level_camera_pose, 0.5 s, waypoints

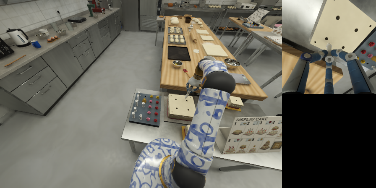R 398 592 534, 0 100 -1, -98 0 18, 10, tips 0 -12 146, 12 7 146, -12 7 146. Base. Camera 801, 0 76 65, 100 0 0
R600648383500600499402500518010t500500500i500500500m500500500 B500500500

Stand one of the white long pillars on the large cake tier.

R604649382500600499402500518000t500517491i479486485m523488485
